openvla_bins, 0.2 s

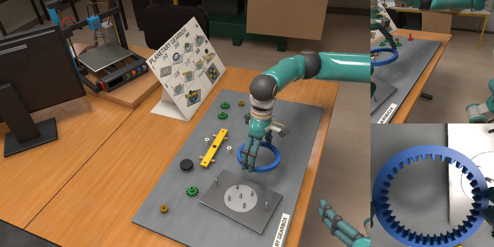R 226 92 969, 8 79 60, -60 52 -60, 125, tips 0 -75 146, 12 68 146, -12 68 146. L 371 188 664, 17 -44 88, 99 5 -16, 126, tips 0 75 145, 12 -74 147, -12 -74 147. Base. Camera 1575, -12 -75 -65

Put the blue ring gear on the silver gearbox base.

109 152 109 135 126 119 224 128 128 128 128 128 128 128 128 128 128 128 128 128 128 128 255 128 128 128 128 128 128 128 128 128 128 128 128
